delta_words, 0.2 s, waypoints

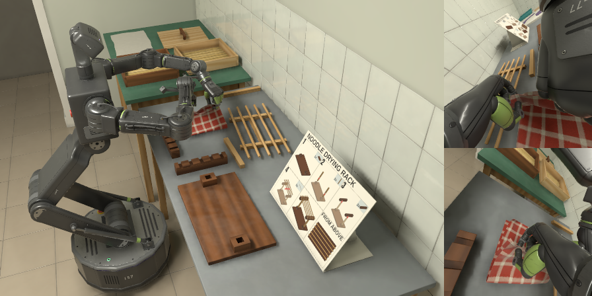R -209 1081 1778, 2 99 -12, -6 12 99, 0, tips 18 41 105, 19 55 107, 7 45 63, -10 43 56, -22 42 51. L -76 1076 1813, 6 98 -19, -66 18 73, 0, tips 18 -39 106, 19 -54 108, 7 -45 63, -10 -43 56, -22 -42 51. Base. Camera 1166, -2 59 81, 100 3 0

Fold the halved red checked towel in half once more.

R left 10 down 22 away 33 tipnear 3 tipright 1 open 1t501505498i501494497m500500501r500500500l500500500 L left 8 down 22 away 33 tipnear 5 tipright 1t501492496i501507496m500500500r500500500l500500500 B500500500
